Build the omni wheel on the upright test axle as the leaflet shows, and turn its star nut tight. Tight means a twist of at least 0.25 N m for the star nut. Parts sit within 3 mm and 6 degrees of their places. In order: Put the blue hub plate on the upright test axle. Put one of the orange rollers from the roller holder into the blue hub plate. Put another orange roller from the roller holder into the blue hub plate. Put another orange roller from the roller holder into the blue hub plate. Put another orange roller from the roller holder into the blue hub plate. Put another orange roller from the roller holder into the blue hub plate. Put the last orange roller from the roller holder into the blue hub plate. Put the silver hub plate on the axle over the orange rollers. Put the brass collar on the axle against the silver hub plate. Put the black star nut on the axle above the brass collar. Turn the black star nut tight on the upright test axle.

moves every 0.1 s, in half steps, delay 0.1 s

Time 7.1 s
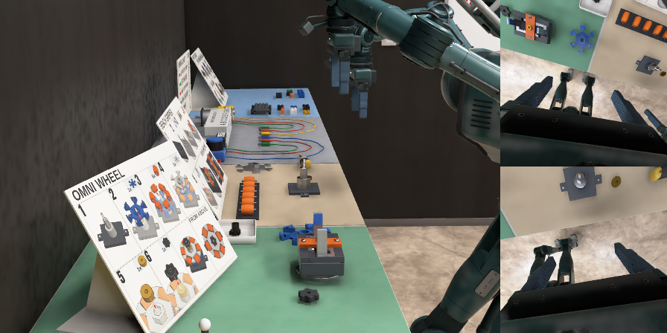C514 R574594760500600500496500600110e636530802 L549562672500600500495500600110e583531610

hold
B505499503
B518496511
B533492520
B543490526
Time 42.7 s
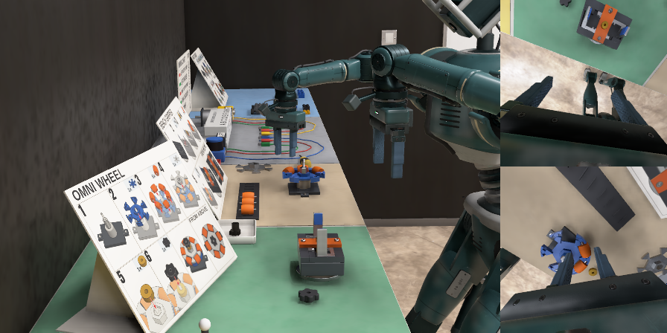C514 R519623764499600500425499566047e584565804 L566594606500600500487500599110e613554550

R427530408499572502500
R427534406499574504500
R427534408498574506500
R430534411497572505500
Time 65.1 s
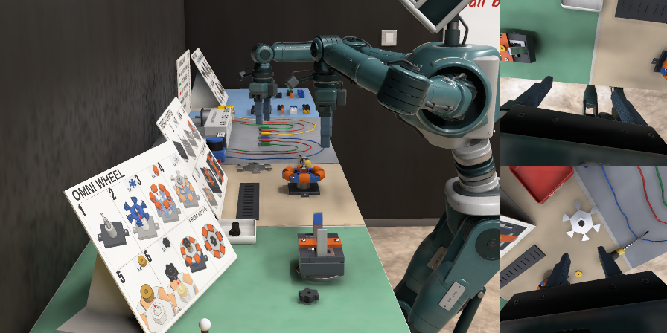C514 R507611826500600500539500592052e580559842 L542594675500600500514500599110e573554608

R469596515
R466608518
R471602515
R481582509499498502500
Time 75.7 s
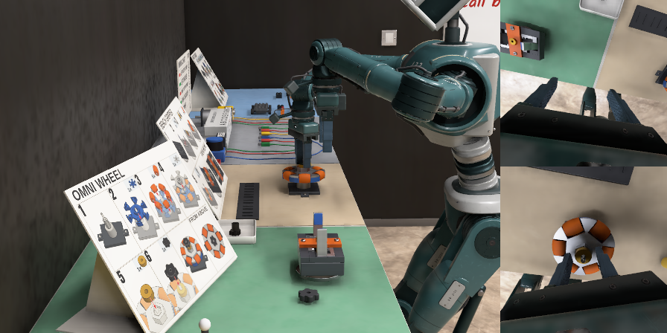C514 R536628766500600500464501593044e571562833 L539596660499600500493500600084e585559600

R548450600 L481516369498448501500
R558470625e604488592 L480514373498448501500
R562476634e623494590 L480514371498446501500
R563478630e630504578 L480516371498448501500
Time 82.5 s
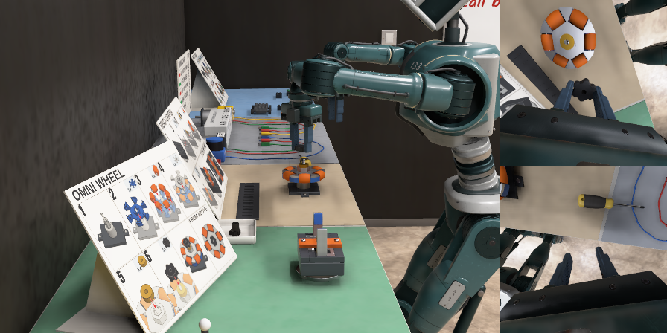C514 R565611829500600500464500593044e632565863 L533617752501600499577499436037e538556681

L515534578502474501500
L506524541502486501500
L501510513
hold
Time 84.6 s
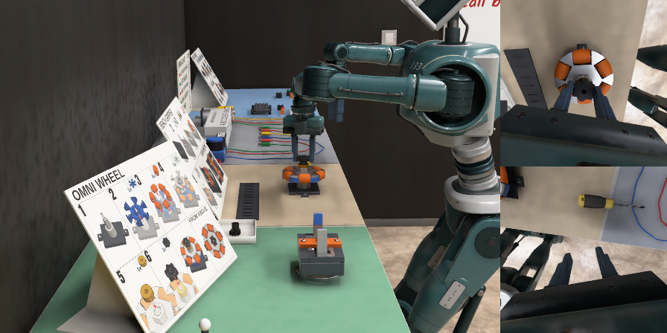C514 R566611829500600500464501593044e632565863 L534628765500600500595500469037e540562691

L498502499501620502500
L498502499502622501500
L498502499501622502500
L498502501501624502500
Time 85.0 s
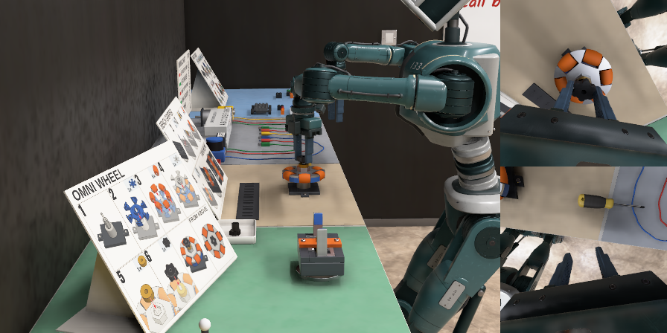C514 R566611829500600500464501593044e632565863 L534628765500600500540500408037e539563691

L499502502502624501500
L499502502502622501500
L499502502502622501500
L500502500502622501500
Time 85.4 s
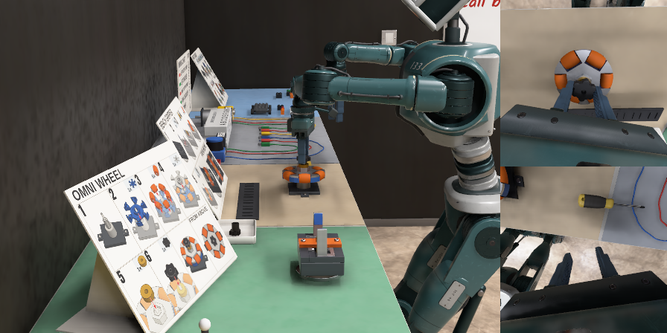C514 R566611829500600500464500593044e632565863 L534628765500600499455499411037e539564691

L500502500502624501500
L500502500502624501500
L500502500502624499500
L500502500502624499500
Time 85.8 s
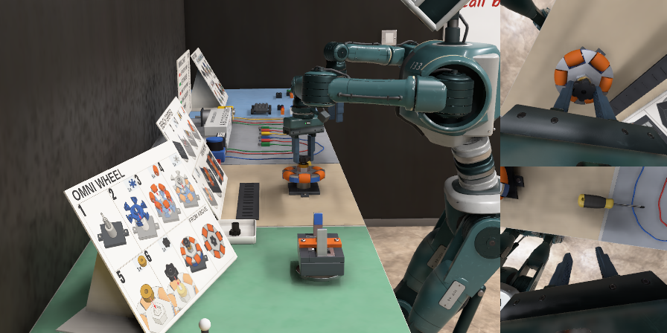C514 R566611829500600500464501593044e632565863 L534628765499600499403499477037e539565691

L500502500502622499500
L500502500502622499500
L500502500502622499500
L500502500502622499500
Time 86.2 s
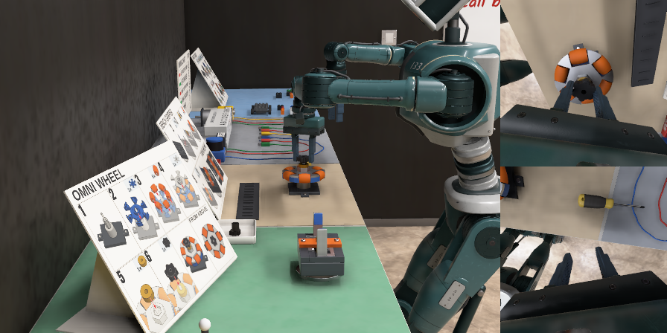C514 R566611829500600500464501593044e632565863 L534628765499600500420500560037e539566691

L500502500501624498500
L501502498501622498500
L501502498501622498500
L501502498500622500500
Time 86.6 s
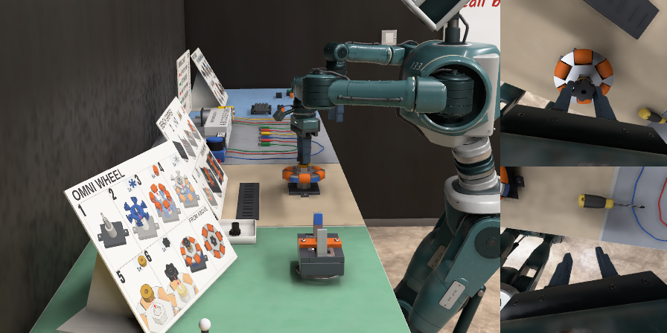C514 R566611829500600500464501593044e632565863 L535628765500600500494500600037e539567691

L499502498500624500500
L498502499500622500500
L498502499500622500500
L498502499500616500500
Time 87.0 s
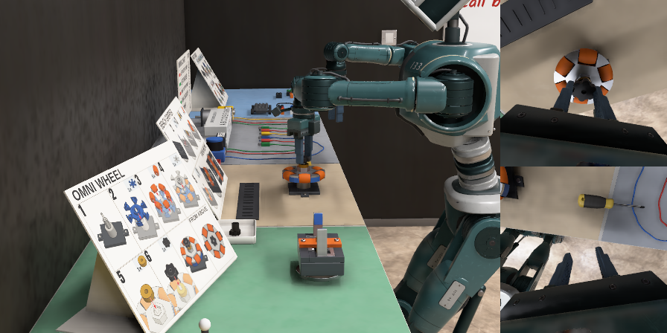C514 R566611829500600500464501593044e632565863 L534628765500600500574500568037e539567691

L498502499500574500500
hold
hold
L500502500500500500500
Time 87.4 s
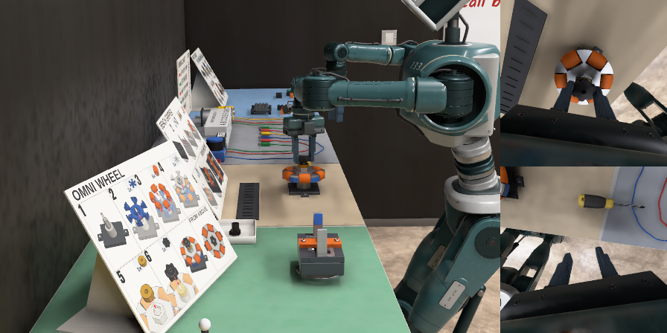C514 R566611829500600500464501593044e632565863 L534629765500600500595500530037e539567691

L500502500500500500514
L500502500500500500513
hold
hold
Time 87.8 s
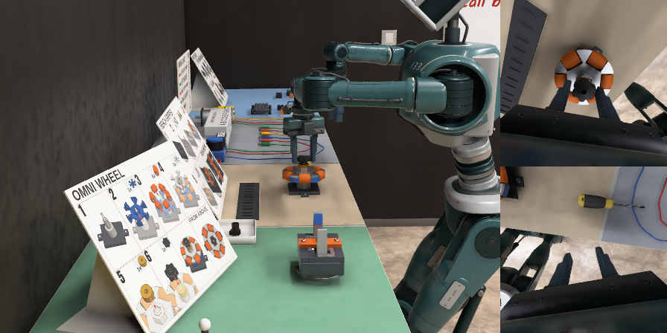C514 R565611829500600500464501593044e632565863 L534629765500600499595500530050e539567691

L500498500500492500500
L500498500500452500500
L500498500500406500500
L500500500500382500500
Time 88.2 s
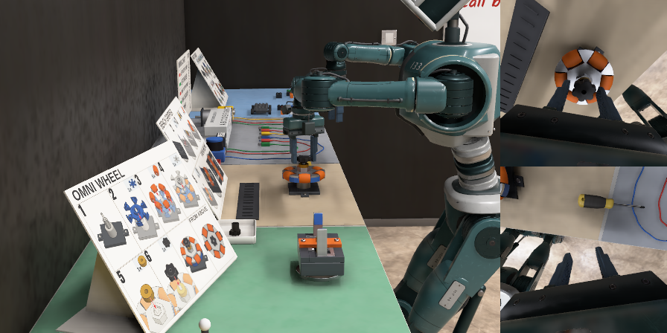C514 R566611829500600500464501593044e632565863 L534629765500600500587500550050e539567691

L500500500500378500500
L500500500500378500500e501490502
L500500500500376500500
L500500500500378500500
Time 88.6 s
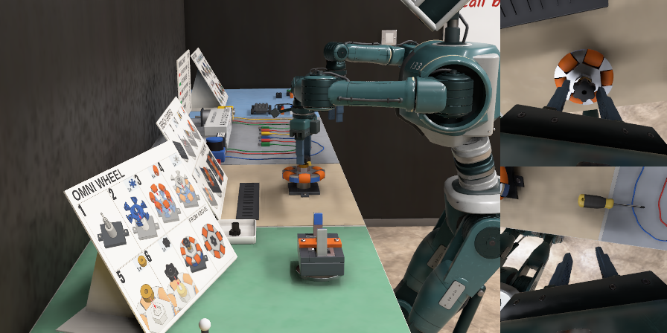C514 R565611829500600500464500593044e632564863 L534629765499600499518501598050e539566691

L499500502501378498500
L499500502501378498500
L500500500500378500500
L500500500500380500500
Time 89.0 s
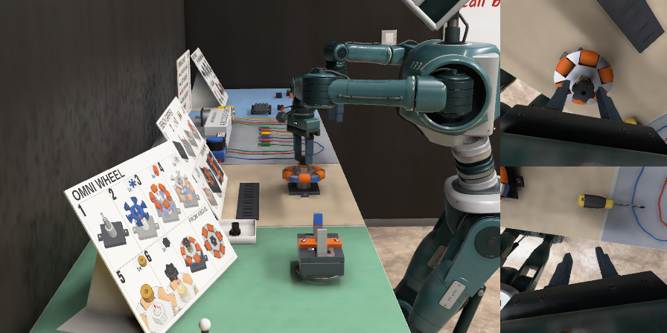C514 R566611829500600500464501593044e632564863 L534629765500600500436500576050e539566691

L500498500500378500500
L500498500500378500500
L500500500500380500500
L500500500500380500500
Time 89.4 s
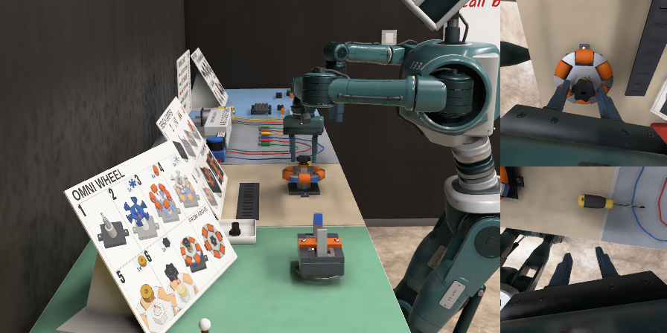C514 R566611829500600500464501593044e632564863 L534628765500600500400500500050e539565691

L500500500498378499500
L500500500498378499500
L500500500500378500500
L500500500500376500500
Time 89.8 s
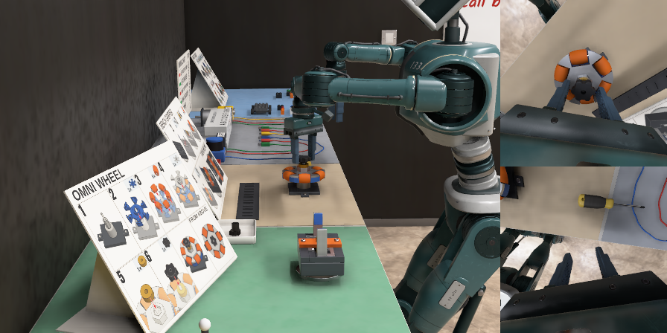C514 R566611829500600500464501593044e632564863 L534628765500600500435499424050e539564691

L500500500500378500500
L500500500500378500500
L502500501500378500500
L500498500501378498500e501486504
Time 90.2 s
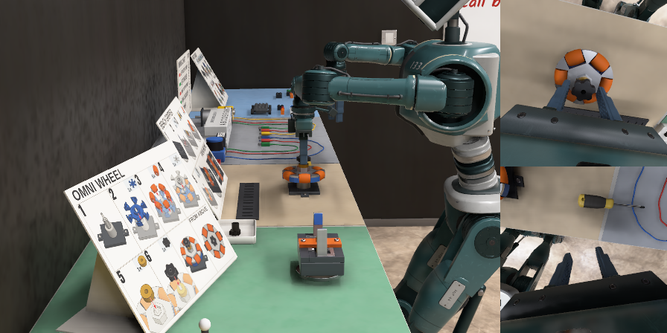C514 R566611829500600500464501593044e632564863 L534628765499600500518500402050e539563691

L500498500501386498477
L498500499500428500500
L500502500500472500500
L500500500
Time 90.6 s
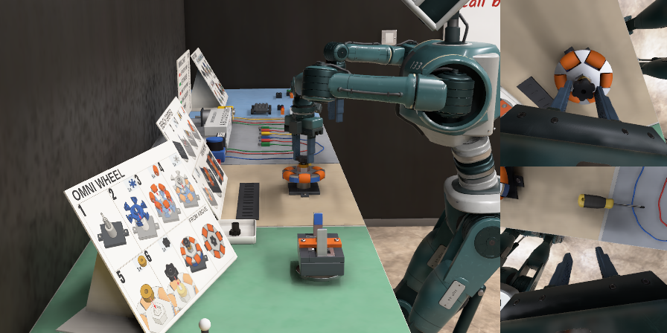C514 R566611829500600500464501593044e632564863 L534628765500600500573500432038e540562691

hold
L500500500500500500500
L500500500500508500500
L500500500500548500500
L500500500500592500500
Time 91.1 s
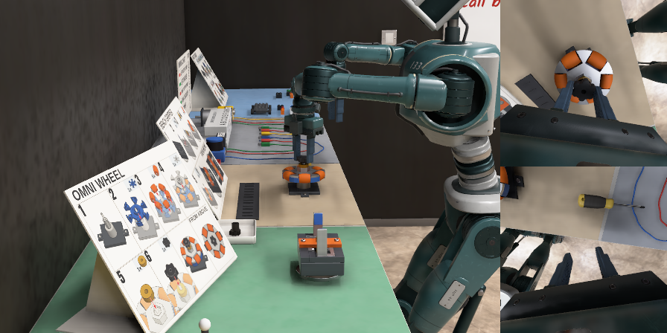C514 R566611829500600500464501593044e632564863 L534628765500600500570500429037e539562691

L500500500500618500500
L500500500500622500500
L500500500499622502500
L500500500501620502500
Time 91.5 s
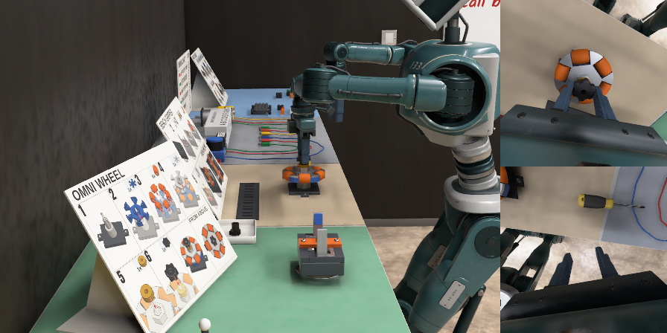C514 R566611829500600500464501593044e632564863 L534628765500600500496500400037e539563691

L500500500502622501500
L500500500502624501500
L500500500502622501500
L500500500502622501500
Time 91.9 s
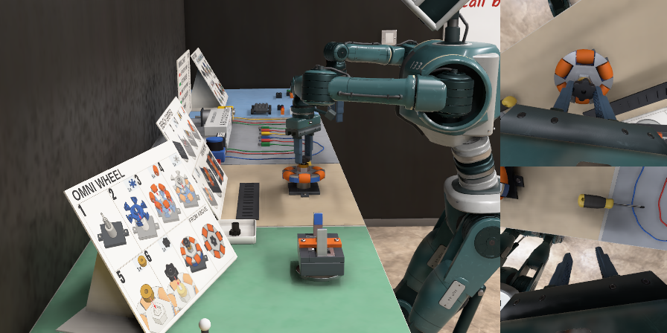C514 R566611829500600500464501593044e632564863 L534628765500600500421500439037e539564691

L500500500502622501500
L500500500502624501500
L500500500502622501500
L500500500502622501500
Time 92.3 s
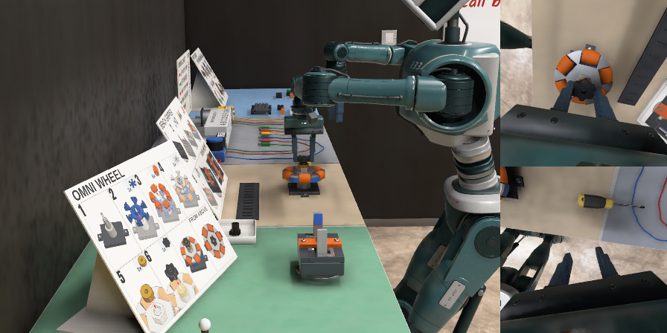C514 R566611829500600500464501593044e632564863 L534628765500600499402500521037e539565691

L500500500502622501500
L500500500502622501500
L498500499502622501500
L498500499502622501500
